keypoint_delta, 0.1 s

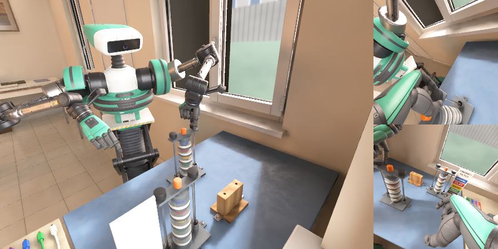R -288 349 615, 25 94 22, 68 -1 -74, 49, tips 15 3 124, 15 90 125, 6 44 75, -10 40 66, -22 39 59. L 14 334 738, 0 100 0, 25 0 -97, 14, tips 13 -27 124, 15 -68 126, 7 -45 63, -10 -43 56, -22 -41 51. Base. Camera 583, -2 41 91, 100 5 0

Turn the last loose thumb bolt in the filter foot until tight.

R500500500t500500500i500500500m500500500r500500499l500500500 L501500500495501513505501488t500499500i500499500m500500500r500500500l501501500
